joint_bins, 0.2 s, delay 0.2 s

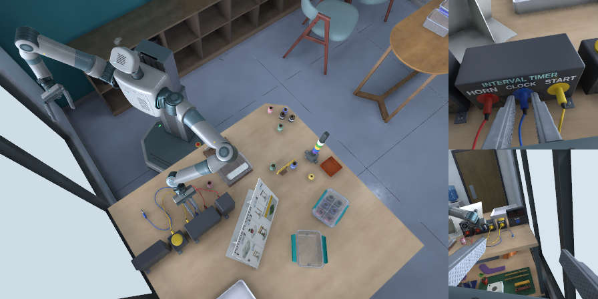R joints 155 26 128 133 64 88 -152, 411 -330 309, 50 84 -21, 78 -54 -33, 128. L joints 100 76 -123 123 -144 92 121, 515 609 57, 31 67 -67, 91 -42 0, 28. Torso joints 640. Base. Camera 739 950 1786, -35 -21 -91, -48 88 -2

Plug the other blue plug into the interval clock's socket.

128 128 128 128 128 128 128 255 135 131 133 137 132 121 108 55 128 128 128 128
